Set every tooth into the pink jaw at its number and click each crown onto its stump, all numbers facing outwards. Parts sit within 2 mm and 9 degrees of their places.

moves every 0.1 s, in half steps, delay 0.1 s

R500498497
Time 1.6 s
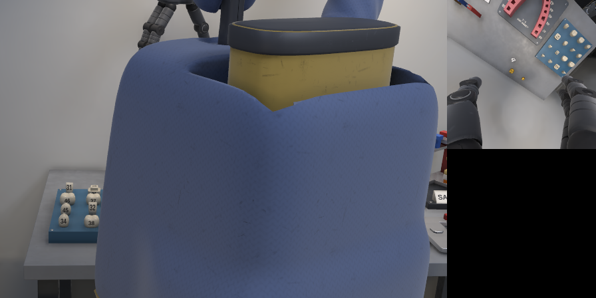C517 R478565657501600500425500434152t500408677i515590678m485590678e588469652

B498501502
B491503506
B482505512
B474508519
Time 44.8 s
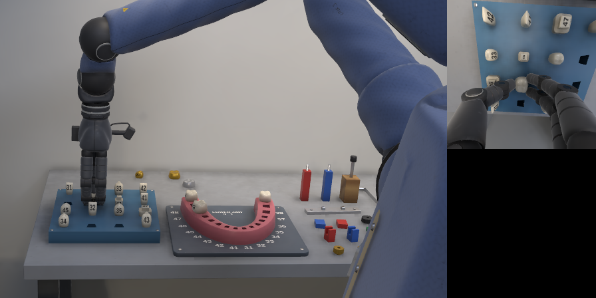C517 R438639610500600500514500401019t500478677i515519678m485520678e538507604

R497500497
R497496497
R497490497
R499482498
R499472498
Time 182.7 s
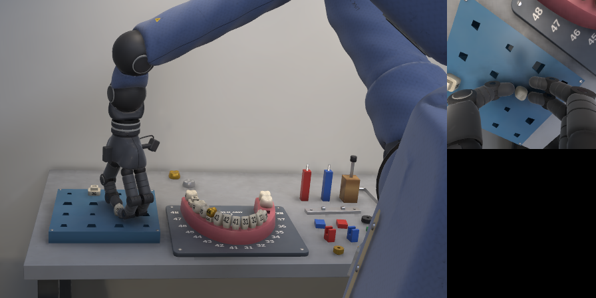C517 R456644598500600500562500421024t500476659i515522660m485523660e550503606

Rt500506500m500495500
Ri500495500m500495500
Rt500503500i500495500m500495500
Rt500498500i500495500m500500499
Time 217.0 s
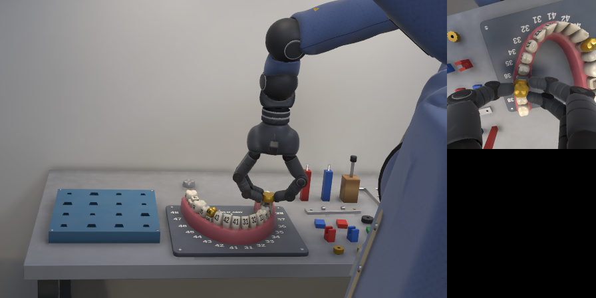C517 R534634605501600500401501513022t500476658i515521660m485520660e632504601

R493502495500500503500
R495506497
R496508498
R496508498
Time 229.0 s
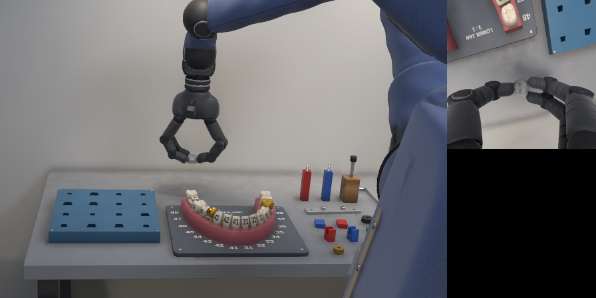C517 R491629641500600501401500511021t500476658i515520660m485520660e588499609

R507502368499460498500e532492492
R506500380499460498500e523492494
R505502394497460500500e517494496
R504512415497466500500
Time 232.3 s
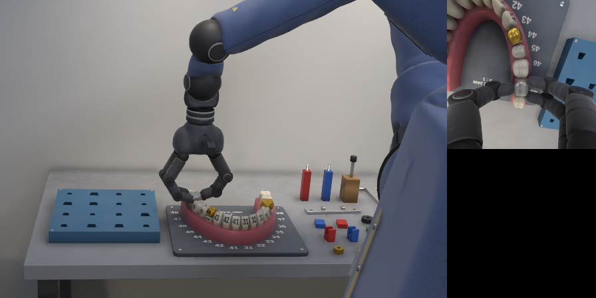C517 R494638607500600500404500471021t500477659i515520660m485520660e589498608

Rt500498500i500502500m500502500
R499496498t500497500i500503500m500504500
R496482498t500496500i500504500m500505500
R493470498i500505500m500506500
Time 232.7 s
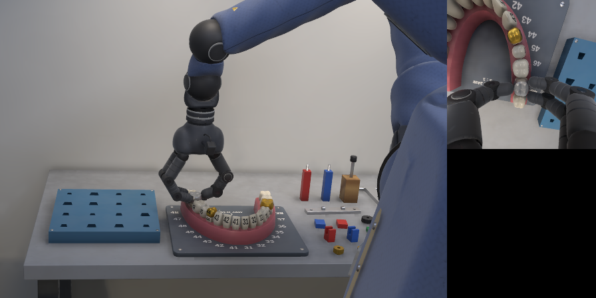C517 R494637607500600500404500471026t500474659i515522660m485523661e589497607

R481474492m500504500
R470484488
R470498491
R478504495
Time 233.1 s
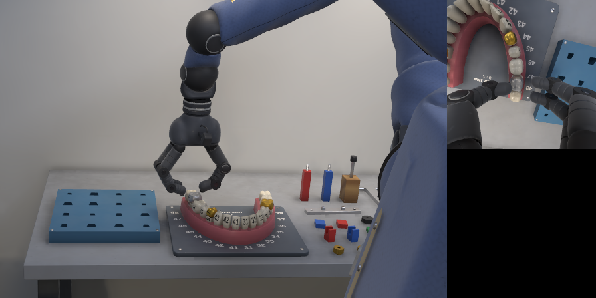C517 R490632606500600500404500471033t500471659i515527660m485527661e585494606

R489508496
R495508497
R497510497
R499512498
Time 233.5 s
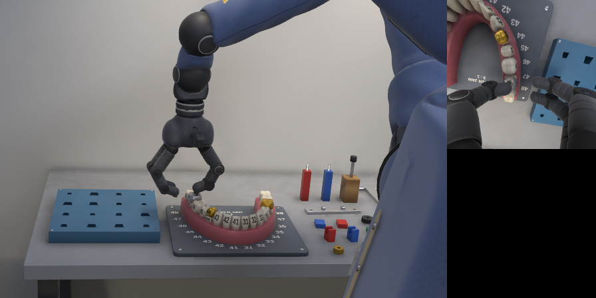C517 R489634605500600500404500471033t500471659i515527660m485527661e584495606

R497518500
R497522500t500500501
R496526498
R496528498t500499503
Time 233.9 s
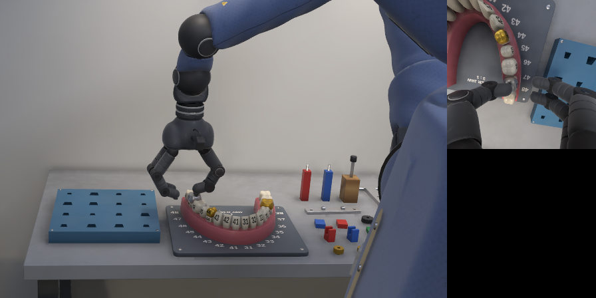C517 R489635605501600501404501471032t500472656i515527660m485527661e583495606

R494528499
R494530499t500499506
R496526498
R496522498t500499508
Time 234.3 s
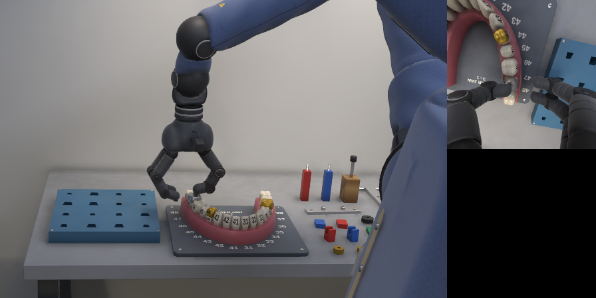C517 R489636606502600501404502471033t500472654i515527660m485527661e581495606

R496514498t500499509
R496504498497500505500t500499509
R496496498t500499508
R497490500
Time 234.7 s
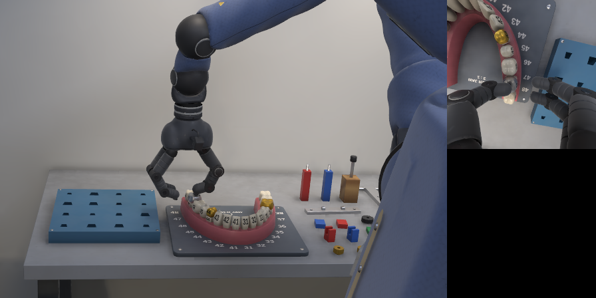C517 R489634605502600501404502471033t500471659i515527660m485527661e582494606

R499492498
hold
Rt500499500
Rt500500499
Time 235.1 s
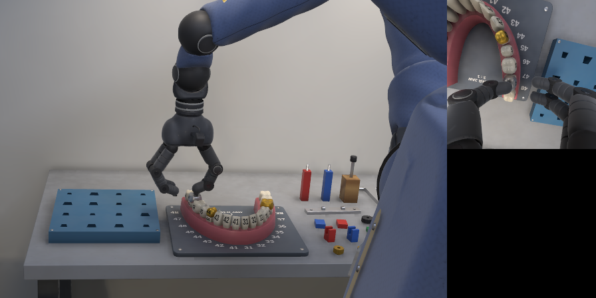C517 R489633605500600500404500471033t500471663i515527660m485527661e584495606

R497500497t500500498
R503492488t500501496
R509486473500498500500
R521486450e532496495
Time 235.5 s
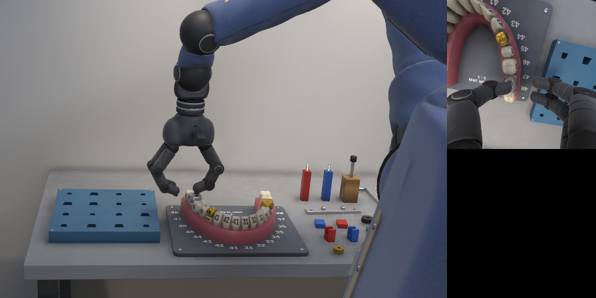C517 R489632604500600500404500471033t500472660i515527660m485527661e586494605

R531492429t500500499e536498497
R532498425
R527504438499498498500
R517510458499498498500
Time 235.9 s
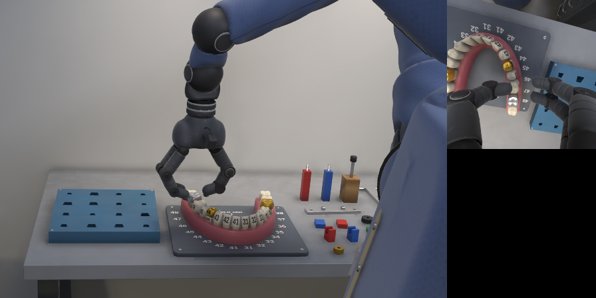C517 R496630590500600500405500470032t500472659i515527660m485527661e591492604

R508514478
R502512490
R499506496
hold
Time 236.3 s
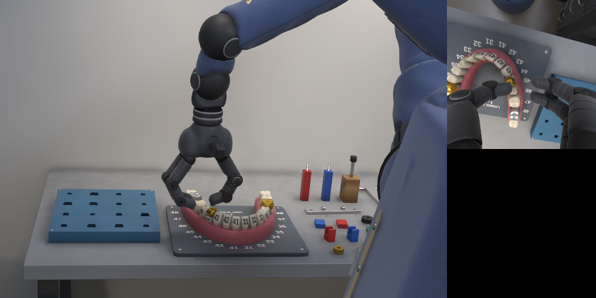C517 R498632586500600500405500469032t500472659i515527660m485527661e591493605

hold
R497506497
R499512496
R500516497
R499514498
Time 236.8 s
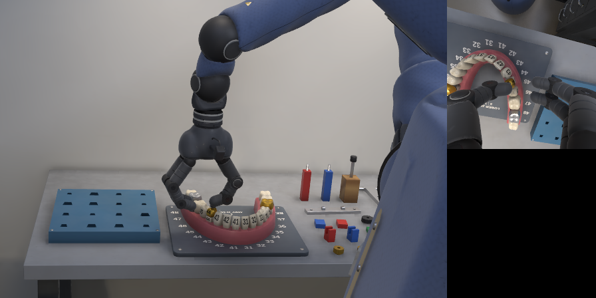C517 R499634586500600500405500469032t500472659i515527660m485527661e590494605

R499516498
R496522498
R496526498t500498503
R496528498
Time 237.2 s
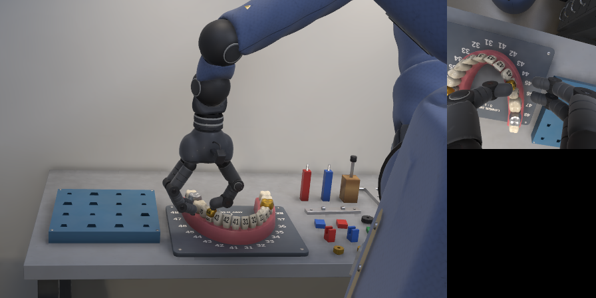C517 R499635586501600500405501469031t500473655i515527660m485527661e588494605

R496528498t500497505
R496528498t500497506
R496526498t500497508
R496522498t500496509
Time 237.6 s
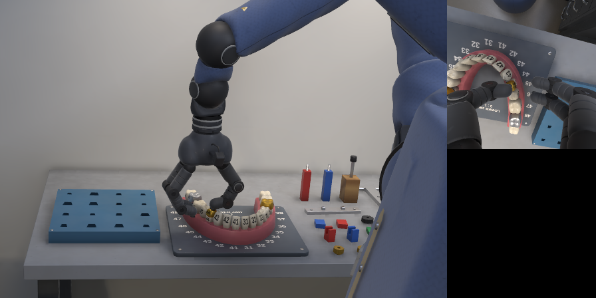C517 R499636586502600501405502469032t500473653i515527660m485527661e587494605

R496512498t500496510
R496502498t500496510
R499494498t500496509
R499488498
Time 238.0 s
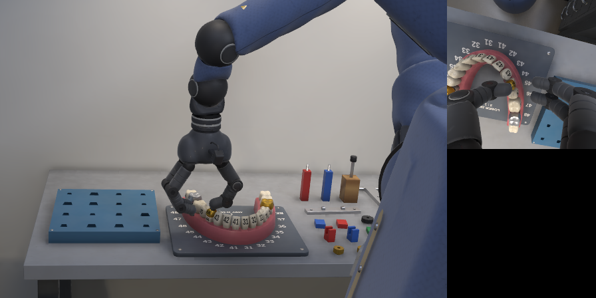C517 R498634586502600501405502469032t500472659i515527660m485527661e588493605

R499492498
hold
Rt500498501
Rt500498500
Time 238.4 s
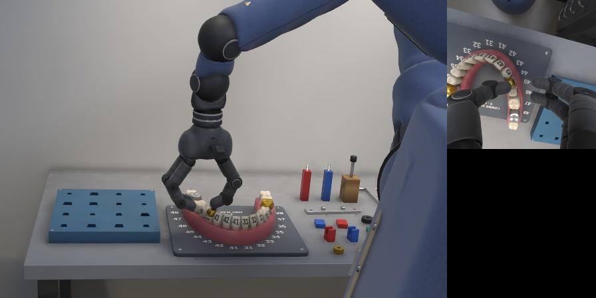C517 R498633586500600500405500469034t500470664i515527660m485527661e590493605

Rt500499499
Rt500499498
Rt500501497
R497490500t500494497i500508500m500507500
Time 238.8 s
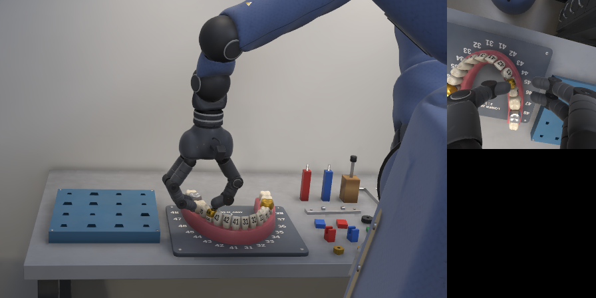C517 R499633586500600500405500469035t500469662i515527660m485527661e591494605

R497474500t500491504i500516513m500516513
R499452498t500483515i500521517m500521517
R500430497t500483515i500516514
R503420497t500488510i500509506m500508506
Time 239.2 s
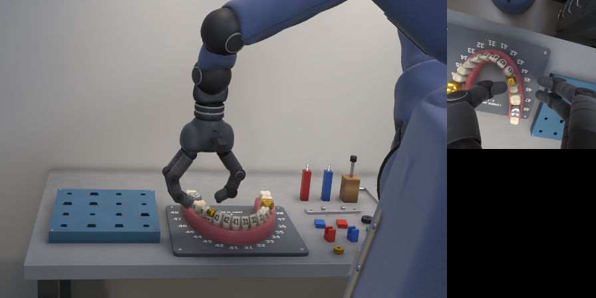C517 R499626586500600500405500469066t500456670i515545674m485546675e595490602

R509424498i500503502
R518434501
R534442504e567490477
R544458503
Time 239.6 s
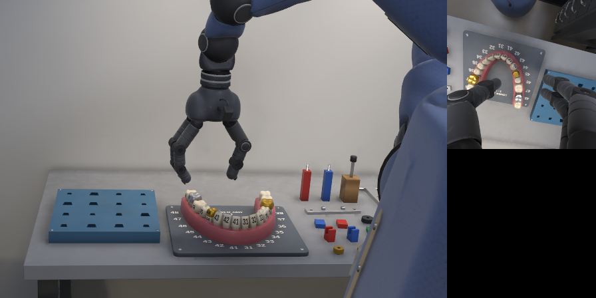C517 R502610586500600500405500469080t500448677i515551678m485550678e606484596

R548480502
R541496503
R527502502
R513502500
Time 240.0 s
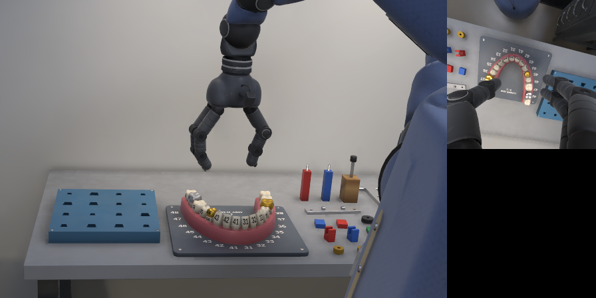C517 R512606587499600500405499469080t500448677i515551678m485550678e616486594

hold
R499502498
hold
hold
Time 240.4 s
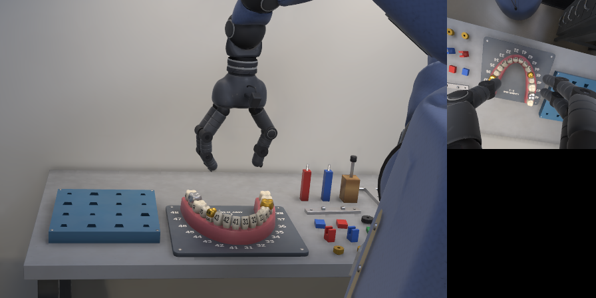C517 R514606587500600500405500469080t500448677i515551678m485550678e616486594

hold
hold
hold
hold
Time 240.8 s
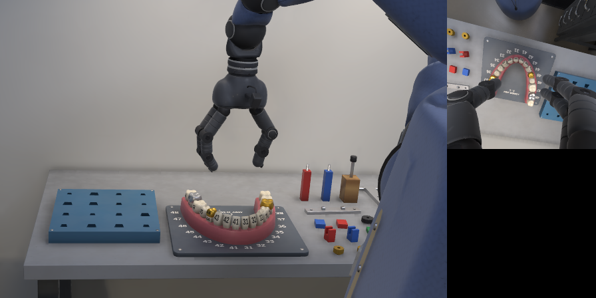C517 R514606587500600500405500469080t500448677i515551678m485550678e616486594

hold
hold
hold
hold
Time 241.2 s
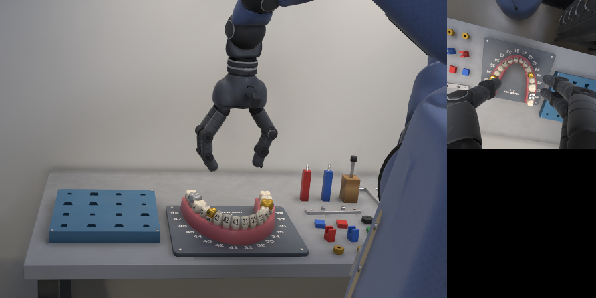C517 R514606587500600500405500469080t500448677i515551678m485550678e616486594

done
